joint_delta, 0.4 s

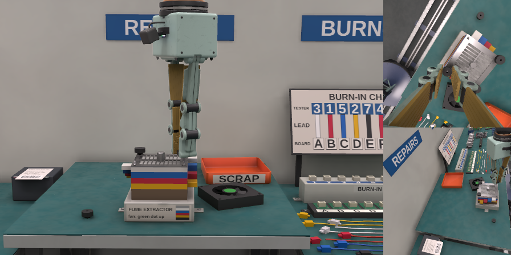R joints 26 37 117 0 25 -52, 637 -290 152, 0 0 -100, 44 -90 0, 22. Torso joints 163. Base. Camera 613 602 334, 1 -99 -17, -100 -1 0

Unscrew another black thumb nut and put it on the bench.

R491525403501571573497 B500500500
